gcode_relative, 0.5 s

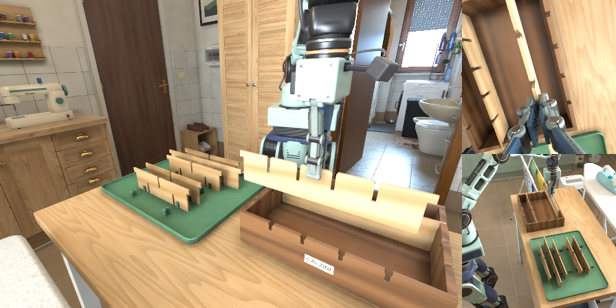R 629 161 188, 0 0 -100, 98 -19 0, 4. Base. Camera 1035 201 364, -83 -43 -36, -45 89 -4

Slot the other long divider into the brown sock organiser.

G91 G1 X-1.3 Y36.1 Z-18.7 A0.0 B0.0 C0.0 S0.0
